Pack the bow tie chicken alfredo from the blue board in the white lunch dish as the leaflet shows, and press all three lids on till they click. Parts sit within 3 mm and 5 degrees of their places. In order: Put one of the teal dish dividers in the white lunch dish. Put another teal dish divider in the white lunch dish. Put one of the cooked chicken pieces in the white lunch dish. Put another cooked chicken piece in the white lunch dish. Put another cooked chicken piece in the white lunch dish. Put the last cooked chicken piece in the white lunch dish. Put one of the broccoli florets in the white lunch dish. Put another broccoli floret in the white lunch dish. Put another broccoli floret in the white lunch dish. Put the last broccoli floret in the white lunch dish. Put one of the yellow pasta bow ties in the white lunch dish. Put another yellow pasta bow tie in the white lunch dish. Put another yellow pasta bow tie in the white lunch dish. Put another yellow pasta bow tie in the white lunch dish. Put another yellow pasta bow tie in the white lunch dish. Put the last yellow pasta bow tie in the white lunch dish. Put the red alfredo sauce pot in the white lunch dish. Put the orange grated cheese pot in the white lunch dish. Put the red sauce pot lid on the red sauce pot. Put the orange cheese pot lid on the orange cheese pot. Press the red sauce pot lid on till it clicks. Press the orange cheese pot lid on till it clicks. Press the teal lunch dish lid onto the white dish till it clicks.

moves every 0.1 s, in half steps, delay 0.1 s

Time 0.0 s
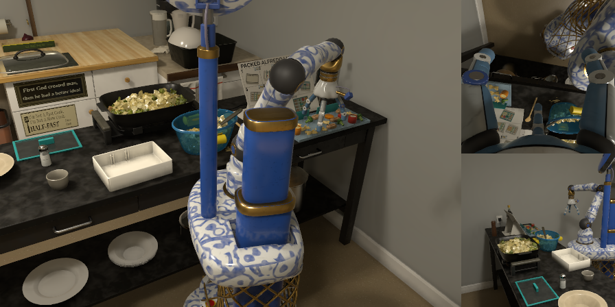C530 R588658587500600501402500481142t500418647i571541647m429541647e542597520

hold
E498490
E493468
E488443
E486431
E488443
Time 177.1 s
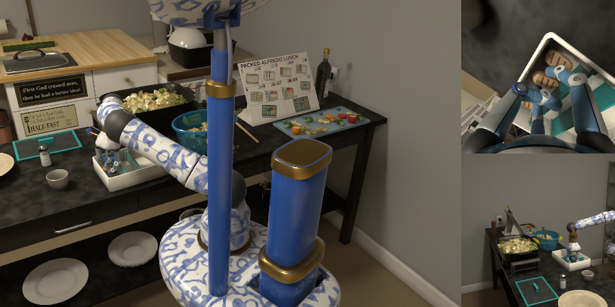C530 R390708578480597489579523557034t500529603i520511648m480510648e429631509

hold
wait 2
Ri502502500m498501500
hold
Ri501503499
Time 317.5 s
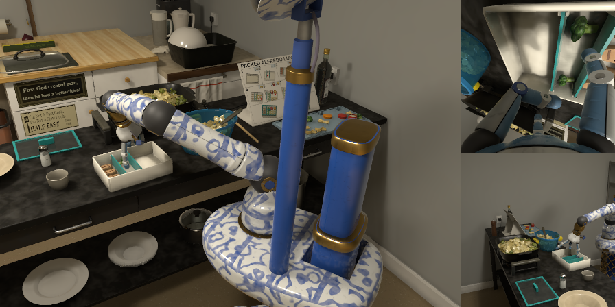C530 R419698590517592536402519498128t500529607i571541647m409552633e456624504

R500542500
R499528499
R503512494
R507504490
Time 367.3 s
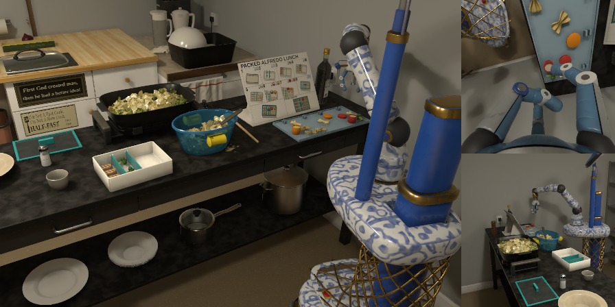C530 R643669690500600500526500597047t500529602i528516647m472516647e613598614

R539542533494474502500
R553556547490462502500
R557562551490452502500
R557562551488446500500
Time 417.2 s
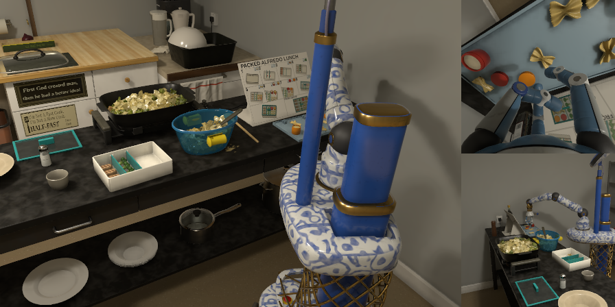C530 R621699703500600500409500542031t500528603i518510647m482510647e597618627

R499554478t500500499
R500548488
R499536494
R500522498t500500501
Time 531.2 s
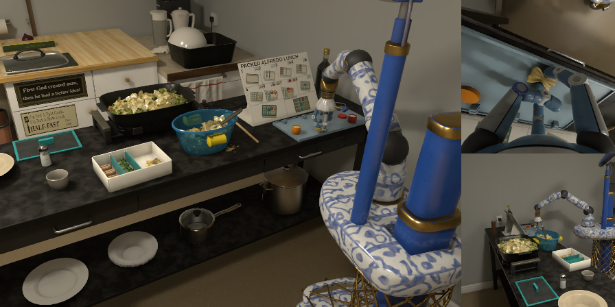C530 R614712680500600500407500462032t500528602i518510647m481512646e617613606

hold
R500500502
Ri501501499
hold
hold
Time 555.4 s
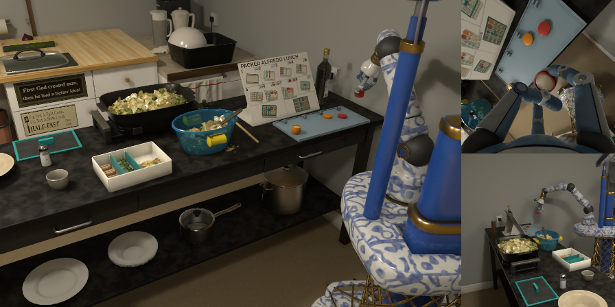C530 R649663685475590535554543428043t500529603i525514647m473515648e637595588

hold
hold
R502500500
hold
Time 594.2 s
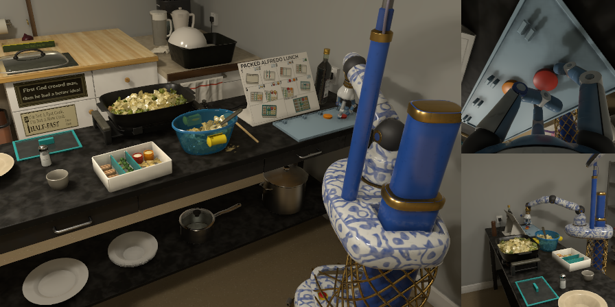C530 R644711720490599512565516426053t500529602i532518646m467518647e627628638

Ri501501501
Rm501501500
Ri500501501
Rm502501501
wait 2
R500502500m499500500
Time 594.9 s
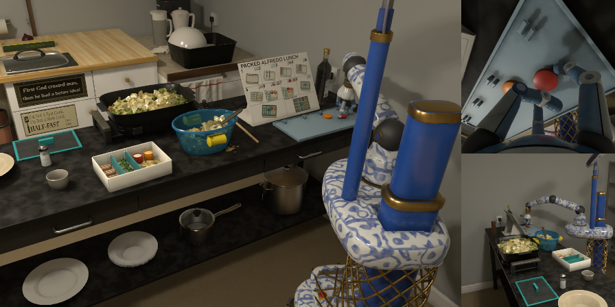C530 R644711720490599512565515426053t500529602i532519647m468519647e626628638

Ri501500500
R500500500i501501500m499500499
hold
Ri502501500
hold
Rm500500501
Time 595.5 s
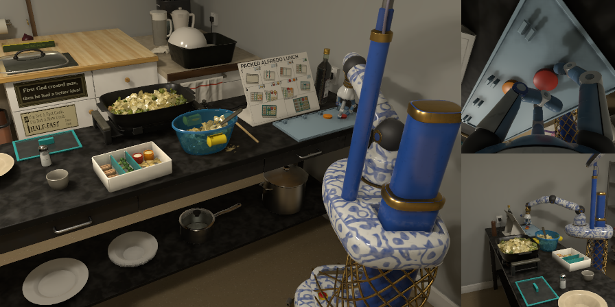C530 R644711720490599512565516426054t500529602i533519646m467519646e626628638

Ri502500501
Ri501500501
Ri500500501m501500500
Ri499500501
R500500502
Ri498500500
Ri499499499
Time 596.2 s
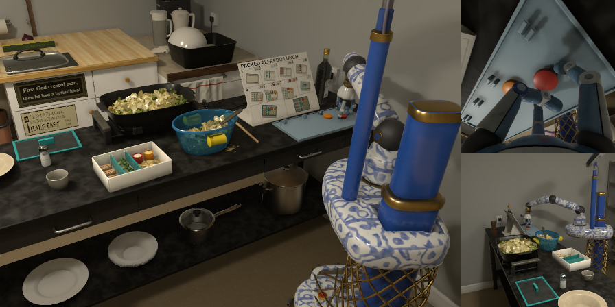C530 R644711720490599512565516426054t500529602i532519647m467519647e627628638

hold
Ri501500499
R500500500
hold
hold
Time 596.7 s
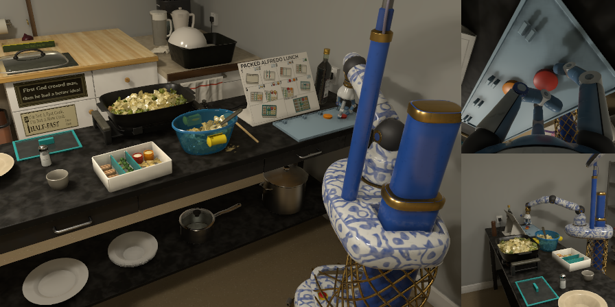C530 R644711720490599512565516426054t500529602i533519646m467519647e627628638

Ri497498500m503498500
Ri496498501m505497500
hold
Ri497498500
Ri496498500m502499500
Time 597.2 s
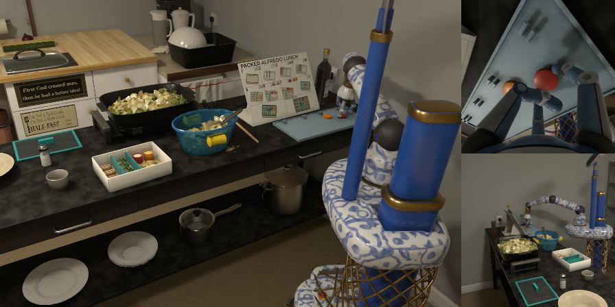C530 R644711720490599512565516426048t500529602i530517647m471516647e627628638

Ri495497499m503498499
Ri494497499m504498499
Ri493498498m506498498
Rm507499498
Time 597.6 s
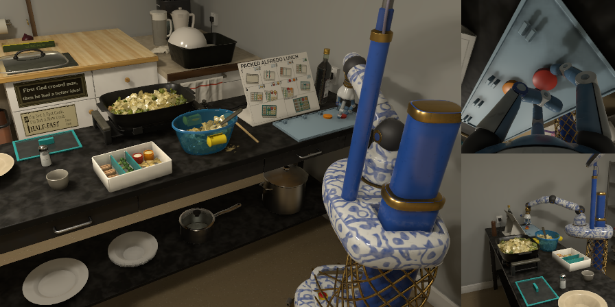C530 R644711720490599512565516426046t500529602i528515647m471515647e627628638

Ri494501498m508500498
Ri495502498m509500498
hold
R500494500
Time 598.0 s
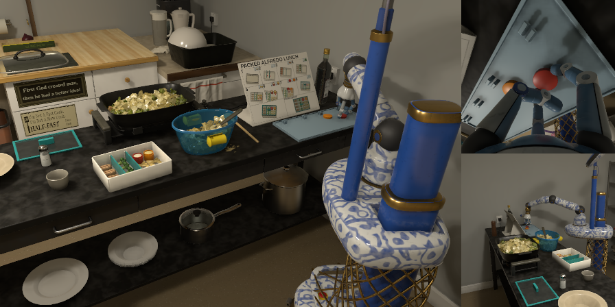C530 R644711720490599512565516426047t500529602i529517646m472516646e627628638

R500470498
R497440495
R493418489500502500500
R492410481500504500500
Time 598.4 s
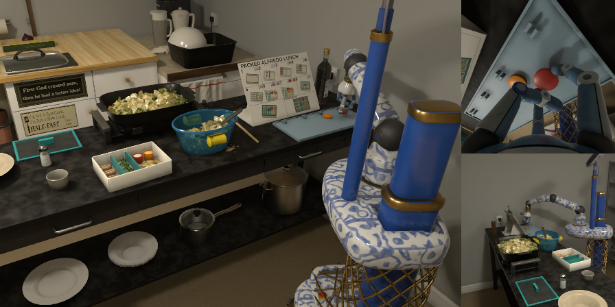C530 R643700719490599512565516425047t500529602i529517646m473516646e626623635

R488408472500504500500
R484408467500506500500
R482410465498506500500
R482410467498506498500
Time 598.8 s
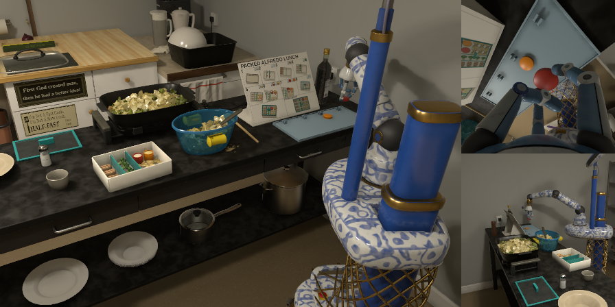C530 R640681713490599513562516423047t500529602i529517646m473516646e624611627

R482414467498504498500
R484418467498504500500
R488436474
R492458483
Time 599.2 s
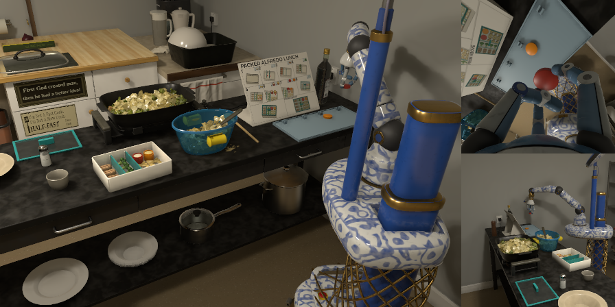C530 R637664706491599513559516421047t500529602i529517646m473516646e622603619

R496480493
hold
hold
hold
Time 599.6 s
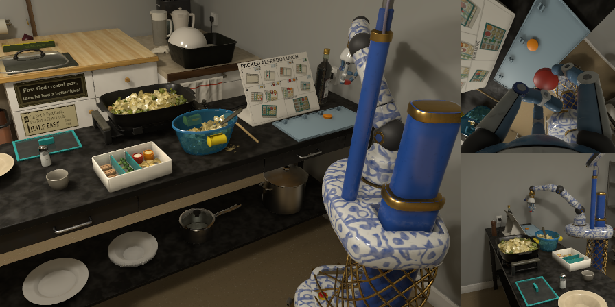C530 R636662705491599512559516421047t500529602i529517646m473516646e623602619

hold
hold
B500503503
R500498500 B500508510
B499514517
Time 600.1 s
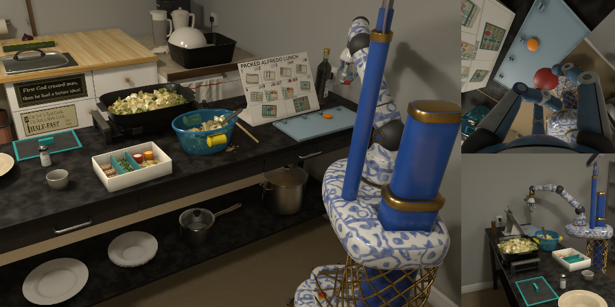C530 R635662705490599512560516421047t500529602i529517646m473516646e620602618

B499520524
B498525530
B498530536
B497536543
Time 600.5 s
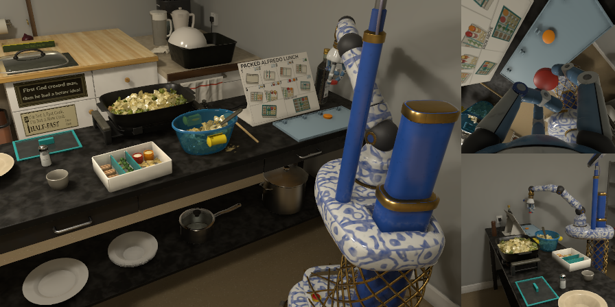C530 R614662703489599511566516426047t500529602i529517646m473516646e604602615

B497540548
B496544553
B496547557
B495551561
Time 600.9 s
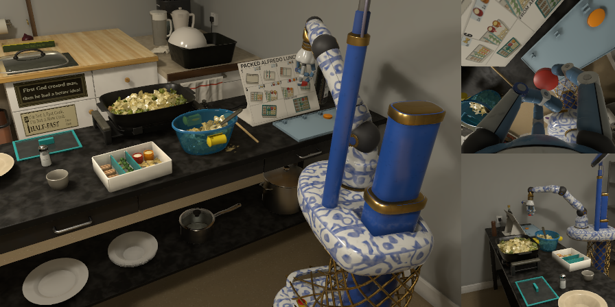C530 R574661695488599510576516437047t500529602i529517646m473516646e576602606

B495554564
B495554565
B494556568
B494555567
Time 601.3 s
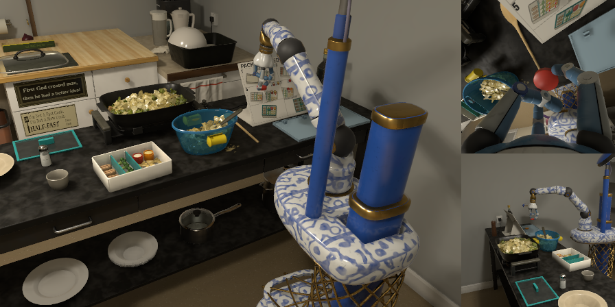C530 R524661676486599507586515452047t500529602i529517646m473516646e543602588

B495556567
B495556567
B495554565
B495552562
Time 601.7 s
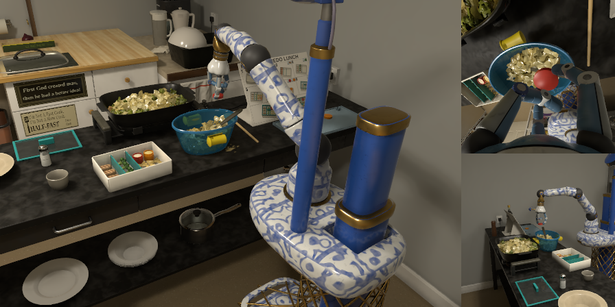C530 R478662646485599505594515470047t500529602i529517646m473516646e514602564

B495549558
B495546555
B496541551
B497537545
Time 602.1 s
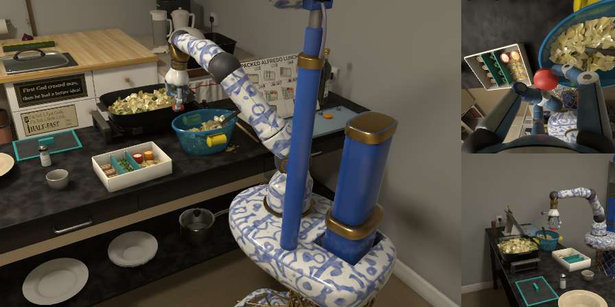C530 R444661614485599502598515486047t500529602i529517646m473516646e493602540

B498533539
B498528533
B499522527
B499516520
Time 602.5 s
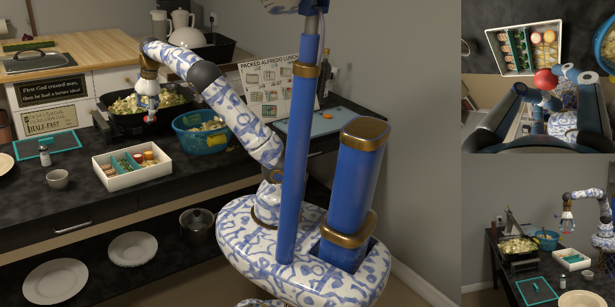C530 R423661588485599500599515498047t500529602i529517646m473516646e483602523

B499511513
hold
hold
hold
